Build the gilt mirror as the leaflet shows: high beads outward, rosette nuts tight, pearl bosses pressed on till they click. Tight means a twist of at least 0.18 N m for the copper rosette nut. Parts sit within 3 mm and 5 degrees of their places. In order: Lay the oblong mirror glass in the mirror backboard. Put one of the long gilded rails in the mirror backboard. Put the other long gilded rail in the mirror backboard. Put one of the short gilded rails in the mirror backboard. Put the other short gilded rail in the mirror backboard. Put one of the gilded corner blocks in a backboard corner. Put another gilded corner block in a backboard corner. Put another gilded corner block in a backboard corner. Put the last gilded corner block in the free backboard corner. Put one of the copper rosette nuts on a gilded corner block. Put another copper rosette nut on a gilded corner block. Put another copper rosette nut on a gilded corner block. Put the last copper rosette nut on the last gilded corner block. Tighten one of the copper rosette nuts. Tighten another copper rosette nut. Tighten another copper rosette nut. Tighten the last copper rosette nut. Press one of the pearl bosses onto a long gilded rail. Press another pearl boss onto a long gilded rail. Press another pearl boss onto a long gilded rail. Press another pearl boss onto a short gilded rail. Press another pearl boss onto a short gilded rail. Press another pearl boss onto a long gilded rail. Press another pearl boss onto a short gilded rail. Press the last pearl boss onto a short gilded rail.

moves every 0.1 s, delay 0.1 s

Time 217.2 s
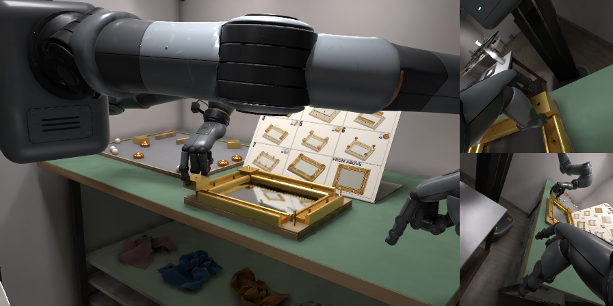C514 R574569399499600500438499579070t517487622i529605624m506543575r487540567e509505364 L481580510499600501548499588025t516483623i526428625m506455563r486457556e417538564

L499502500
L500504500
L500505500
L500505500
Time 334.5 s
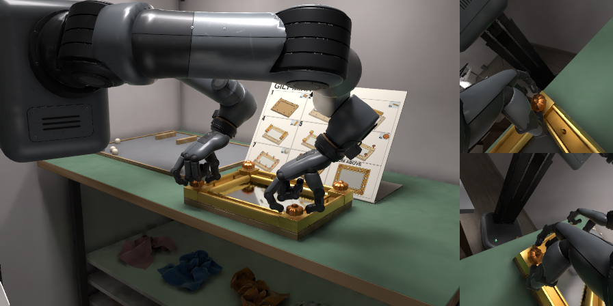C514 R534583467499600501401499511026t517517608i527575609m506545569r487541562e525501395 L482584510500600501575499566026t517483608i527425609m506456570r487459562e434504565

R498499498499444499500r500500502e504503532 L501499502499444499500e455490521
R499500498499445499500m500500502 L500500502499445499500m500500501
R499502498499447499500r500500501e501500518 L500503503500447499500
R499502499499462499500 L500502501500462499500
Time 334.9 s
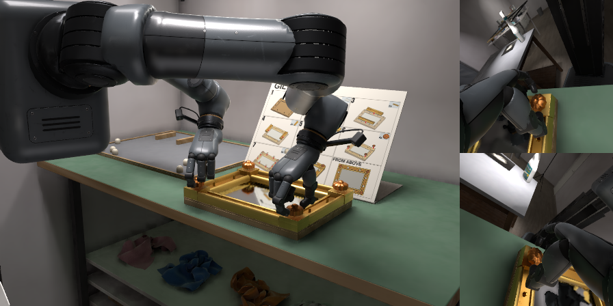C514 R533583467500600500426500433026t517517608i527575609m506544574r487540566e527503408 L482584511499600501500499600026t517483607i527425609m506456574r487460567e416499574

R500501500500483499500 L500499499499484499500
R501501499
hold
R500500500t500501500i500499500
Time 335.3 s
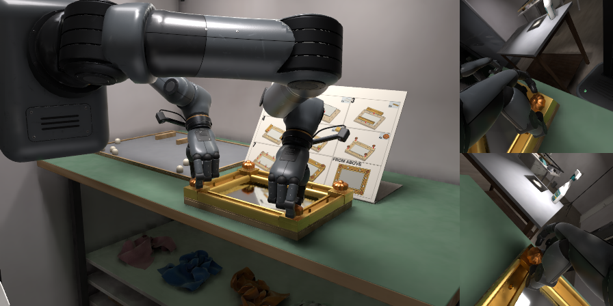C514 R533583466501600500453501412026t517517608i527575609m506544575r487540567e527503411 L482584511500600500466500594026t517483607i527425609m506456574r487460567e410496575

Rt500507500i499494500 Lt500494500i499506500
Rt500511500i499489500 L499500499t500489500i499511500
Rt500503499i500498499 L499500499t500497499i500502499
Rt501506497i500496497m500500497r500500498 Lt501494498i500504497m500500498r500500498
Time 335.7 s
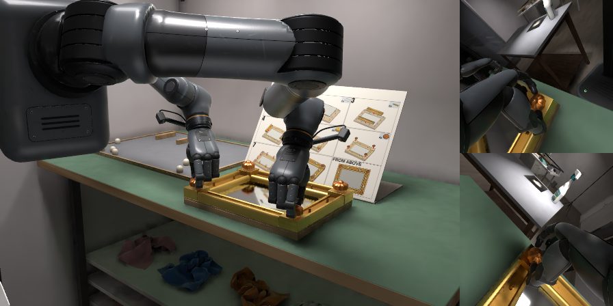C514 R533583467501600500453501412018t517522608i526570609m506544575r487540567e527503411 L482584511500600500466500594019t517478608i526430609m506456574r487460567e410496576

R500500499499507500500t501512495i499490494r500500497 L500500499500507500500t502487496i499510495m500500497r500500497
R500499500499519500500t502515495i499487494m500500497r500500497 L500500498500518500500t502484495i499513494m500500497r500500497
R500499500500533500500m500500497r500500497e500499494 L500500498500533500500i499512495m500500497r500500497
R501499501501546500500t503518495i499484494m500500497r500500497 L500500497500547500500t503483494i499515494m500500497r500500497e535515490
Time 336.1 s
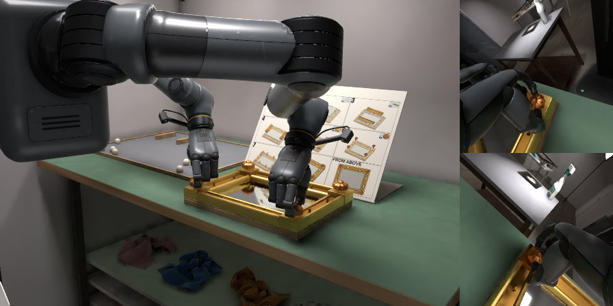C514 R533583467501600499441500419017t516523607i526569608m506544572r487540564e527503411 L482584511500600500478500598016t516476607i526431608m506456572r487460564e412497575

R501500501501554500500t503518494m500500497r500500497 L499499496500554500500m500500497r500500497
R501500501500556500500i499484493m500500497r500500497 L499500496500556500500m500500497r500500497e545509480
R502500501500556500500 L498500497500556500500t504483494m500500497e543506477
R502500500501556500500m500500497r500501497 L498500497501557500500m500500497r500499497
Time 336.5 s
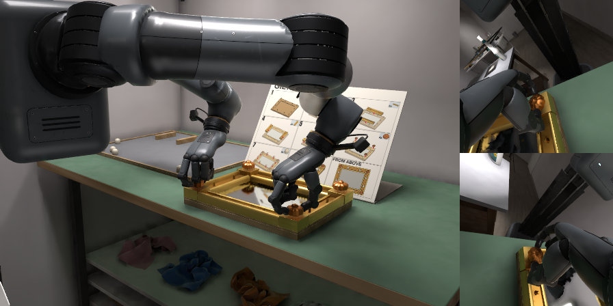C514 R534583467500600499401500483016t517524608i526569608m506544568r487540560e526503401 L482584511500600500553500585016t516476607i526432608m506456568r487460560e428503569

R502500500501555500500 L498500498501557500500e536501475
R502501499501555500500m500500497e485485460 L498500498501556501500m500499498
R502501499501554500500m500501498r500501499 L498500499501554501500m500499498r500499499
R502501499500551499500 L498500500500552500500
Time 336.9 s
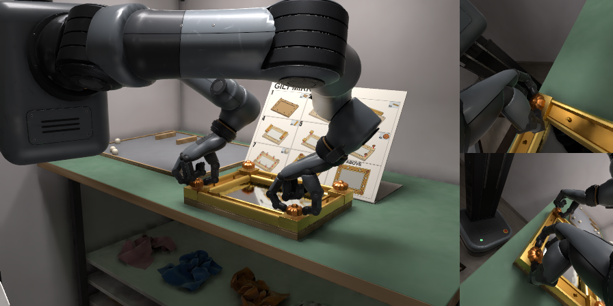C514 R535583467500600501423499564016t517524608i526569608m506544565r487541557e520498383 L481584510500600501599500516016t516476608i526432608m506455565r487459557e443503559

R502501499500541499500 L498500500500542500500
R501500500501521500500 L499500500501523500500
R501500501501506500500
hold
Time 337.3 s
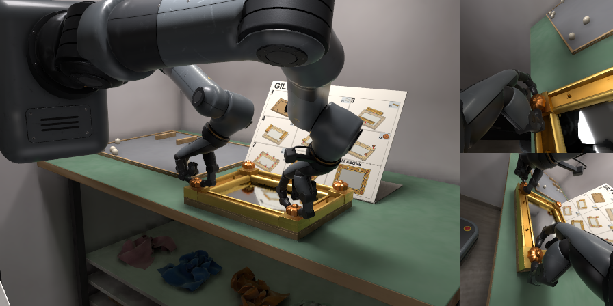C514 R535583467500600502472498596017t517524608i526569609m506545564r487542557e514492373 L480584510500600502590500457016t516476608i526431608m506455563r487458557e448503554

hold
R500500500500500500500
hold
hold
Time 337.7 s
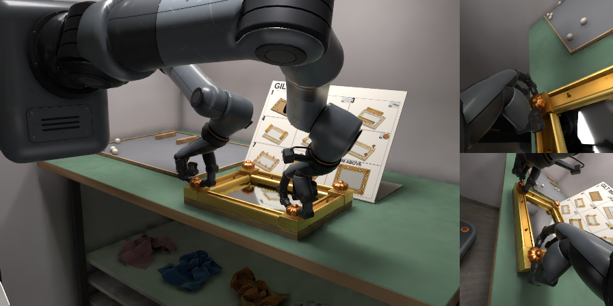C514 R535583467500600502473498596017t517524608i526569609m506545564r487542557e514492373 L480584510500600502590500457016t516476608i526431608m506455563r487458557e448503554

hold
R500500500500500500500
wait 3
Rt502514495i499487494r500501500 Lt503486495i499512495r500499500
R500500501500499500500t501506498i500495498 Lt501495498i499505498r500499500
Rt500499500i500501500r500499500 Lt500501500i500499500r500501500
R500500501500499499500t500499500r500499500 Lr500501500
Rt500498500i500502500 Lt500502500i500498500
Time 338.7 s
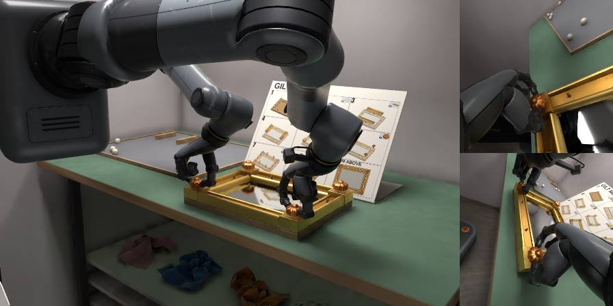C514 R535583467500600502472498596018t517523608i526569609m506545564r486542557e514492373 L480584510500600502590500457017t516476608i526431608m506455563r486457557e448503554

Rt500497500i500502500 Lt500503500i500498500
Rt500496500i501504500 Lt500505500i500496500m500500501r500500501
Rt500496500 Lt501505500m500501505r500501505
Rt500498500m500499504r500499504 Lt501503500m500502507r500501505
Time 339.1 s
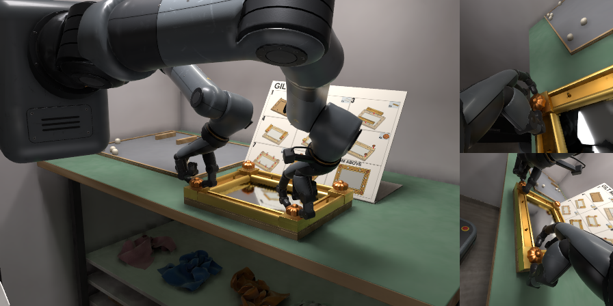C514 R536583467500600502471498596023t517520608i526573609m506545564r487542557e514492373 L480584510500600502590500457023t516480608i526428609m506455563r487458557e448503554

R500500500m500500506r500499505 Lm500501508r500501506
R500500500500499500500m500500506r500499507 L500500500500499500500m500500506r500501505
R500500500499490500500m500500506r500500506 L500499500500490500500m500500504
R499499500499478500500m500499505r500500504 L501498499500478500500m500500502r500500502
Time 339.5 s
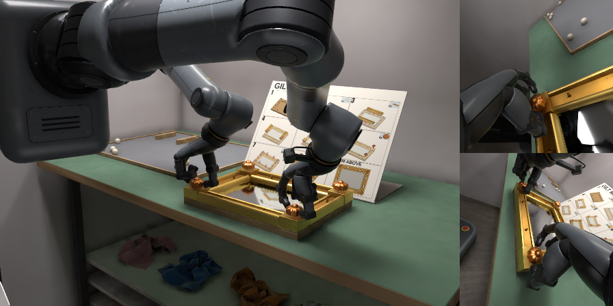C514 R536583467500600502471498596026t517518608i527575609m506545569r487540562e514492373 L480584510500600502591500458026t517483608i527425609m506456572r487460564e448503554

R499498501500463500500m500499504r500500502 L502498500500463500500
R499498502500450501500 L502499500500451500500r500500501e484502515
R498499502499445501500m500500501r500500501e518516540 L502500501499445500500
R497499502499444500500 L502500501499444500500
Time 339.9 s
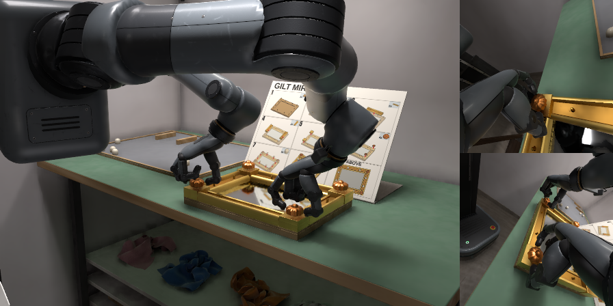C514 R535583467500600501426499567025t517518608i527575609m506543574r487540566e520498382 L481583510500600502600500510026t517483608i527425609m506456574r487460566e444504558

R497499501499444500500e513512542 L502499501499444500500
R497499500499444500500 L501499501499444500500
R498499499499443499500e507504537 L501500502500443500500e456493523
R498500498499444499500 L501500502500444499500e456486520
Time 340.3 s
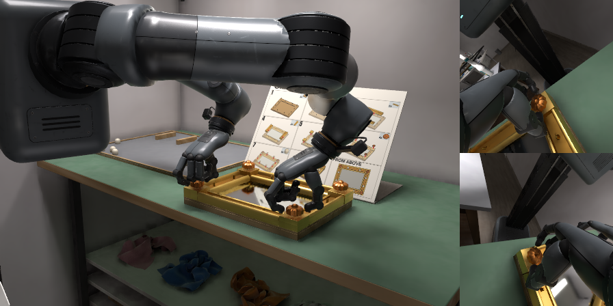C514 R534582467500600501401500488025t517518608i527575609m506544575r487540567e525503399 L482583510499600501558499582026t517483608i527425609m506456574r487460566e429504568

R499501498499446499500 L500501502499446499500
R499502498499448499500e501500517 L500502502499448499500
R500501499499464499500 L499501501499464499500
R500500499499485499500 L499499499499486499500
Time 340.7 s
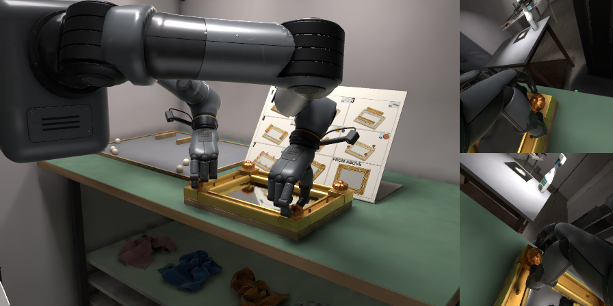C514 R533583467500600500442500419025t517518608i527575609m506544575r487540567e527504410 L482584512500600501478499598026t517483608i527425609m506456574r487460567e412498575

hold
hold
R501501500t501501500i500499500 Lt501499500i500501500
Rt500507500i499493500 Lt500493500i499506500
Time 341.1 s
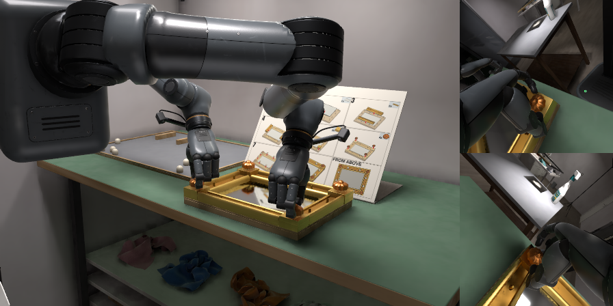C514 R533583466501600499453500412025t517518608i527575609m506544575r487540567e527504411 L482584511500600500466500594026t517483608i527425609m506456574r487460567e409497576

Rt500510500i499491500 L500500500t500488500i499511500
R500500500500502500500t501504499i500497499m500500499r500500499 L500500500500502500500t501496499i500503499r500500499
R500500500500512500500t501509497i499494496m500500497r500500497 L500500499500511500500t501492497i499506497m500500497r500500497
R500500500501524500500t502515494i499488493 L500501498500523500500t502486495i499512494
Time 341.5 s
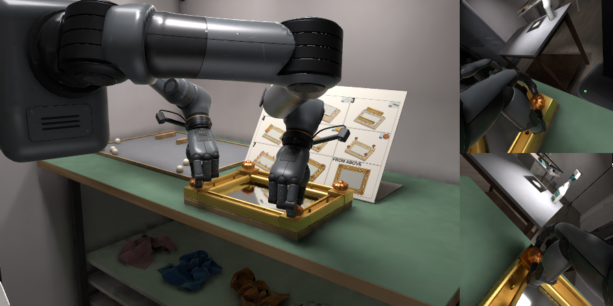C514 R533583467501600499452500412018t517522608i526570609m506544575r487540567e527504411 L482584511501600500468501595018t517478608i526431609m506456574r487460566e409497576

R501500501501538500500t502516495i499487494m500500497r500500497e500498489 L500500498500538500500t501485495i499514494m500500497r500500497e528511491
R501500501500550500500t503517494i499485494m500500497r500500497 L500500497500551500500t502483494i499516493m500500497r500500497
R502499501500556500500m500500497r500500497 L500500496500556500500m500500497r500500497e546511482
R502500501501556501500m500500497r500500497 L499500496500556500500t504483494m500500497r500500497
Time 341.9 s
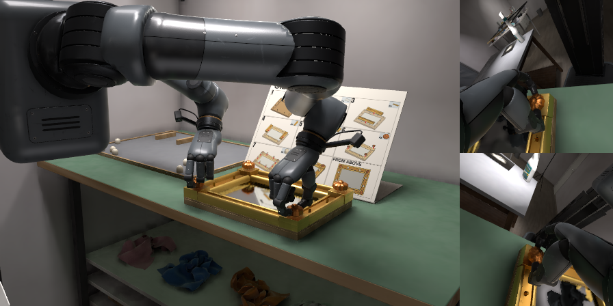C514 R533583467501600499413501451016t515524607i526569608m506544571r487540563e526504406 L482584511500600500521500598016t516476607i526431608m506456570r487460562e420502573

R502500500501556500500m500500497r500500497e493491463 L499500497501556500500m500500497r500500497
R502500500501556500500 L498500497501557500500
R502500500501555500500i499484494m500500497r500501498 L498500498501557500500m500500497r500499498e534499475
R502500500500555500500 L498500498501556500500
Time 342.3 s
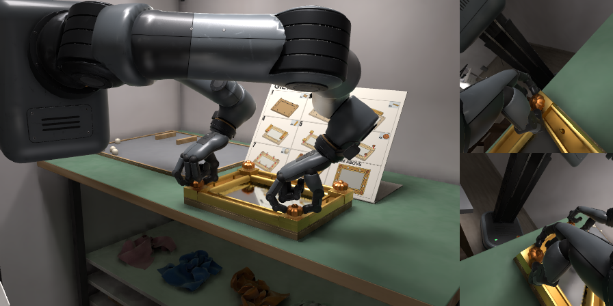C514 R535583467500600500406500535015t515525607i526569608m506544567r487540559e523501390 L481584510500600501588499547016t516477607i526432608m506456567r487460559e437505563

R502500499500553500500 L498500499501553500500
R502501499501549499500t505517494m500501498r500501499e482480471 L498500499501550500500m500499498r500499499e516494484
R502500500501533499500 L499500499501534500500
R501500500501514500500 L499500499501514500500
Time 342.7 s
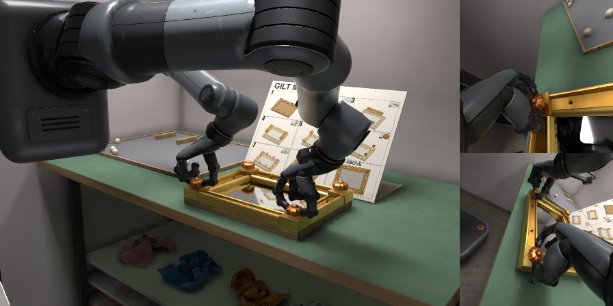C514 R535583467500600501460499592015t515524608i526569608m506544564r487542558e516494375 L481584510501600501595500469016t516476608i526431608m506456564r487459557e447503555

hold
hold
R500500500500500500500 L500500499500500500500
hold
hold
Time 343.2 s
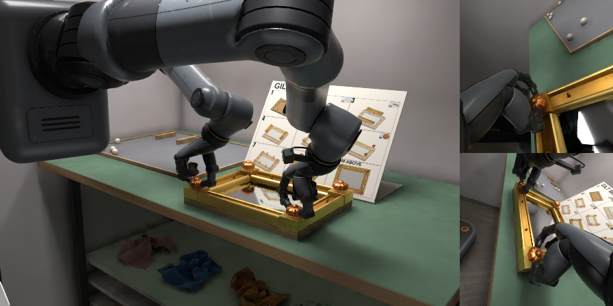C514 R535583467500600502472498596016t516524608i526569609m506545563r487542557e514492372 L480584510500600502590500457017t516476607i526431608m506455563r487458557e448503554

hold
hold
R500500500
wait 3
Rt503511496i499490496 Lt502489497i499510496
Rt501502500i500498500 Lt501498500i500502500
R501501501500499500500t500499500i500501500 Lt500501500i500499500
Rt500498500i500502500 Lt500502500i500499500
Rt500498500i500502500 Lt499502500i500498500
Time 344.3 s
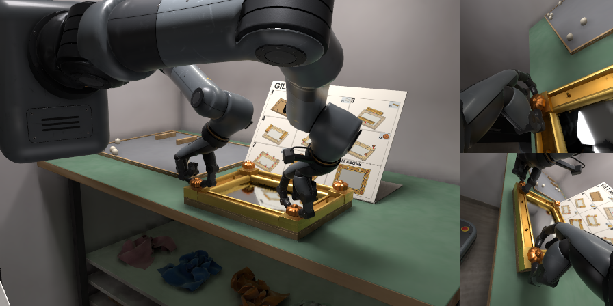C514 R536583467500600502472498596017t516523608i526569609m506545563r487542557e514492373 L480584510500600502590500457018t516477608i526430609m506455563r487458557e448503554

Rt499497500i500502500 Lt499503500
Rt500495501i500504500m500499503r500499503 Lt500504500i500496500m500501503r500501503
Rt501496500m500500506r500499505 Lt501503500m500500506r500501505
Rm500501507r500498506 Lm500499507r500501505
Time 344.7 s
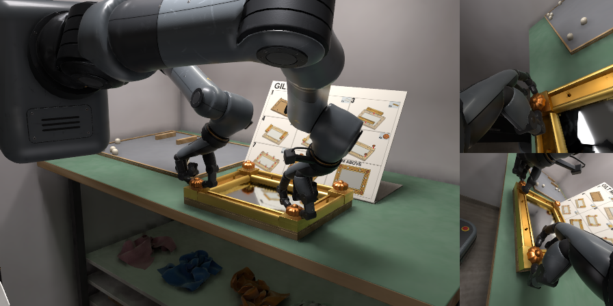C514 R536583467500600502471498596023t515519608i526573609m506544564r487542558e514492373 L480584510500600502590500457023t516480608i526427609m506456564r487458557e448503554

Rt501500499m500500506r500499505 Lt501501500m500500506r500501506
R499499500500496500500m500499505r500499504 L500499500500496500500m500500505
R499498500500485500500m500499504r500500503 L500498500500486500500m500501504r500500503
R500498501499472500500t501500500 L501498500500472500500r500500502
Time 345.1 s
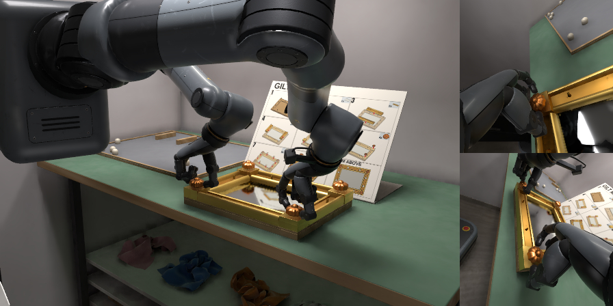C514 R536583467500600502469498595025t516518608i527575609m506544572r487540565e514493373 L480584510500600502591500459026t517482608i527425609m506456572r487460565e448503554

R499499502499458500500 L502499500500457500500
R498499502500448500500e519516536 L502500501499448500500e481503517
R497499502500444500500 L502500501499445500500
R497499501499443500500 L502499501499444500500e469501523
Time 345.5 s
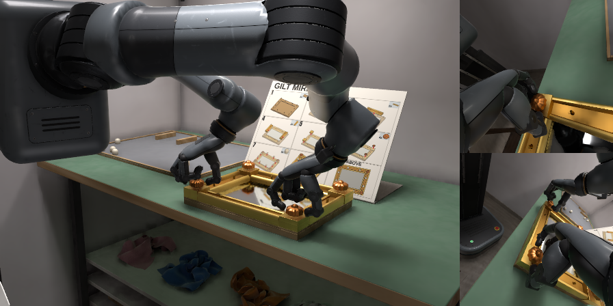C514 R535583467500600501421499561025t517518608i527575609m506544575r487540566e520498383 L481584510500600502598500518026t517483608i527425609m506456574r487460567e442505559

R497499500499444500500 L501499501499444500500
R498499500499444500500e508507540 L501500501500444500500e460494524
R498500499499443499500 L501500502500443500500
R499500498499445499500e503501529 L501500502499445499500e457487519
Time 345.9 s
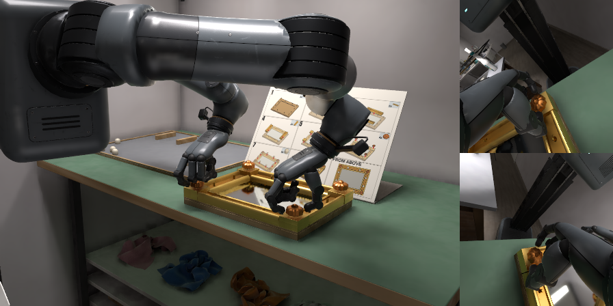C514 R534583467500600501402500480025t517518608i527575609m506544575r487540566e526503401 L482584510499600502550499586026t517483608i527425609m506456574r487460567e427504569

R498501498499447499500 L500502502499447499500
R499501498499453499500 L500502502499453499500
R500501499499472499500 L499501500499473499500
R500501500 L499499498
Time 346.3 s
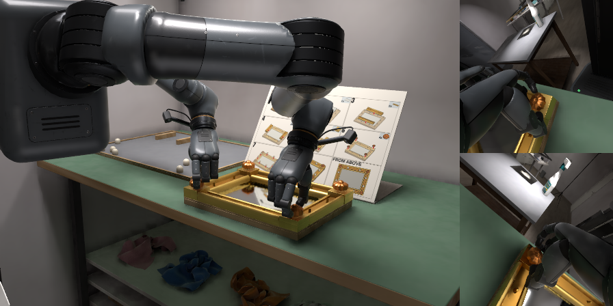C514 R533583467500600500446500416025t517518608i527575609m506544575r487540566e527504410 L482584512500600500473500596026t517483608i527425609m506456574r487460567e410498575

L500500499500499499500
hold
hold
hold
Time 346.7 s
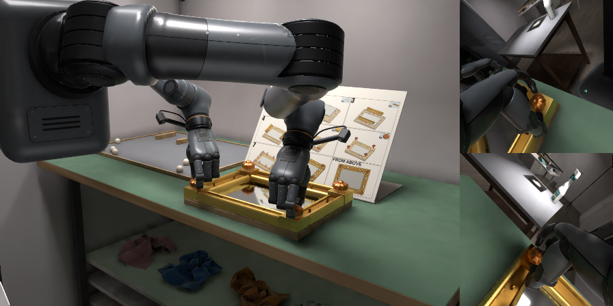C514 R533583466501600500452500412025t517518608i527575609m506544575r487540566e527504410 L482584511501600500466500594026t517483608i527425609m506456574r487460567e409498576

Rt500501500 Lt500499500
Rt500506500i500494500 Lt500494500i499506500
Rt500511500i499489500 Lt500489500i499511500
Rt500504499i500496499m500500499 Lt501496499i500503499r500500499
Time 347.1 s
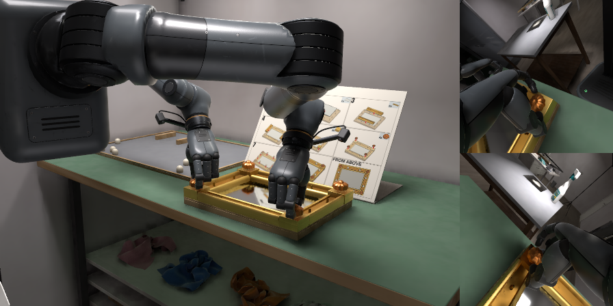C514 R533583467501600500452500412023t517519608i526573609m506544575r487540566e527504410 L482584511501600500466501594023t517481608i526426609m506456574r487460567e408498576

R500500499500501500500t501508497i500494496m500500497r500500497 L500500499500502500500t501492498i500505497m500500497r500500497
R500500499500511500500t501514495i499488493 L500500498500511500500t502486495i499511493
R500499500500524500500t502516495i499487494m500500497r500500497e500499497 L500499498500523500500t502485495i499513494m500500497r500500497e518506496
R500499501500538500500t503518494i499485493m500500497r500500497 L500499497500538500500t502483495i499515494m500500497r500500497
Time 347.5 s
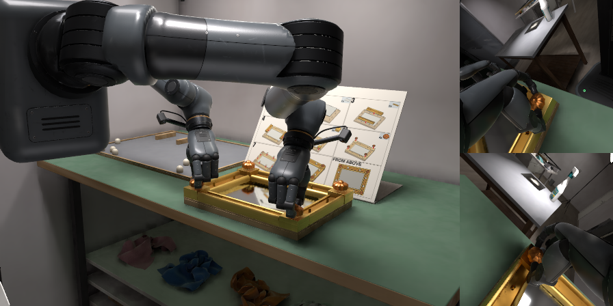C514 R533583467501600500446500416016t517523607i526569608m506544572r487540564e527504410 L482584512501600500473500596017t517477607i526431608m506456572r487460564e410499576

R501499501500550500500i499484493m500500497r500500497 L500499496500551500500m500500497r500500497
R501500501501555500500m500500497r500500497e497497474 L499499496500556500500m500500497r500500497e546513482
R501500501501556500500m500500497r500500497 L498499496501557500500t503483494m500500497r500500497e545506479
R502500500501556500500 L498499497501557500500i499515493m500500497e543504476
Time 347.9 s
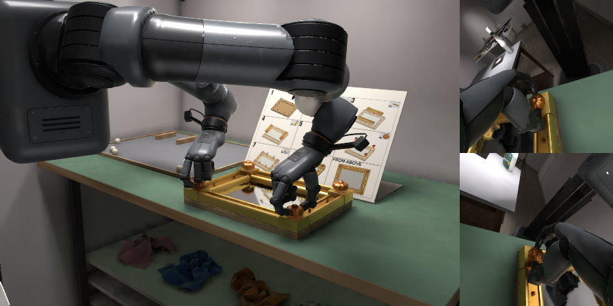C514 R534583467500600499404500471015t517524608i526569608m506544568r487540560e526504403 L482584511500600500541500591016t516476608i526431608m506456569r487460561e425504571

R502500500500555500500m500500497r500501498 L498500498501557500500m500500497r500499498
R502500500500555500500 L497500498501556500500e533499476
R502500499501555499500e483482459 L497500499501556500500m500499498r500499499
R502500499501553499500m500501498r500501499 L498500500501553500500
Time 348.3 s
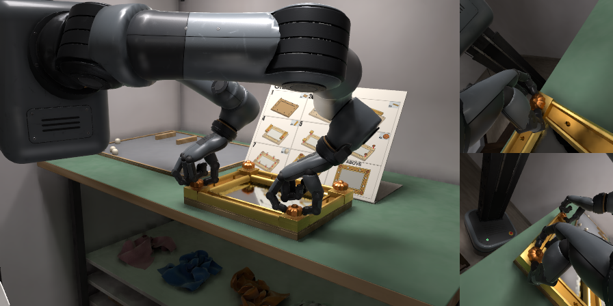C514 R535583467499600500416500554015t517525608i526569608m506544565r487541558e522500386 L481584510500600501596500528016t516476608i526431608m506456565r487459558e441505560

R502501499500549500500 L498500500501550500500r500499499
R501500500500533500500 L499499500501535500500
R501500500501514500500 L500500500501515500500
R501500501
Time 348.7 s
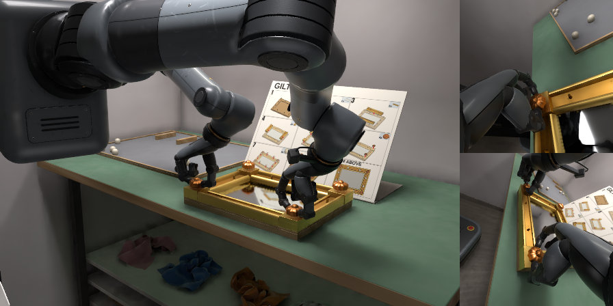C514 R535583467500600501469499595016t517525608i526569608m506545563r487542557e515493373 L480584510500600502592501460016t517475608i526431608m506455564r487458557e448504554

L500499500500500499500
hold
R500500500500500500500
hold
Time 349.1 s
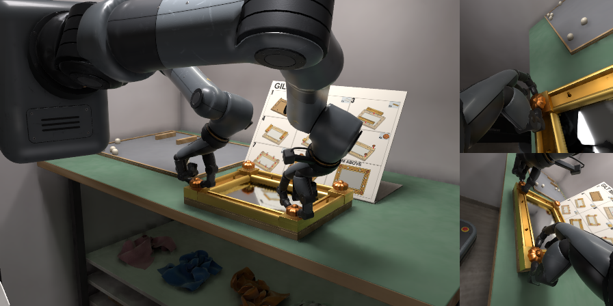C514 R535583467500600502472498596016t517524608i526569609m506545563r487542557e514493372 L480584510500600502590501457016t516475608i526431608m506455564r487458557e448504554

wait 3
Rt501509497i499491497 Lt501492497i499508497
R500500501499499500500t499500500i500499500 Lt501500500i500501500e502494498
Rt500499500i500501500 Lt500501500i500499500
R501500501t500498500i500502500 L500500500t500501500i500498500
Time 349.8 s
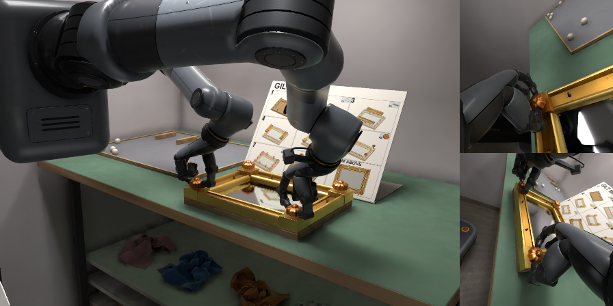C514 R535583467500600502472498596017t517524608i526569609m506545563r487542557e514493373 L480584510500600502590501457017t516476608i526430609m506455564r487458557e448502554

Rt500498500i500502500 Lt500502500
R500500501t500497500i500503500 Lt499503501i500498500
Rt500495501i500504500m500499504r500499504 Lt500505500i500496500m500501504r500501504
Rt500496500m500498507r500498506 Lt501504499m500501507r500502506
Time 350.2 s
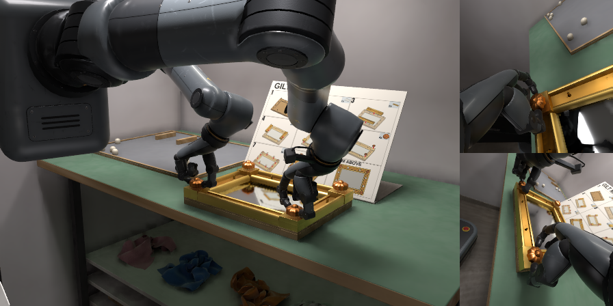C514 R536583467500600501471499596022t517520608i526573609m506545563r487542557e514493373 L480584510500600502590500457022t516479609i526427609m506455564r487458557e448502554

Rm500498508r500498506 Li500498500m500501507r500502506
Rm500500506r500500505 Lm500500506r500501505
R500500500500494499500m500501505r500500504 L500500500500494500500m500500504r500500504e501494500
R500499500500483499500 L500499500500483500500m500500503
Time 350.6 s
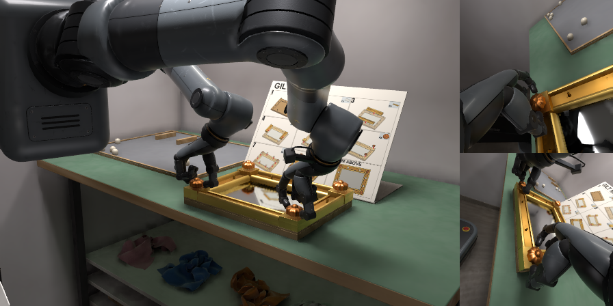C514 R536583467500600501471499596025t517517608i527575609m506543572r487540564e514493373 L480584510501600502590500457026t517482607i527425609m506457572r487460564e448502554

R499498501500469500500 L501497500500469500500e494498506
R498498502500455501500 L502498500499455500500r500500501
R498499502500446501500 L503500501499447500500
R497499502499444500500e518516541 L502500501499444500500
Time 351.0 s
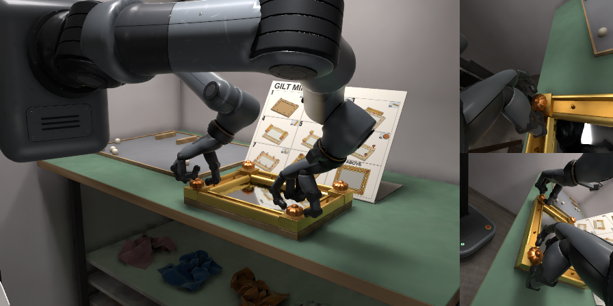C514 R535583467500600501432499574026t517517608i527575609m506544575r487540566e519497380 L481583510500600502600499502026t517483607i527425609m506457575r487460566e445501557

R497499501499444500500 L502500501499444500500
R497499500499443500500e511511542 L501500501500444500500
R497499499499443500500 L501499501500444500500
R498500499499444499500e505503533 L501500502499444500500e457491522
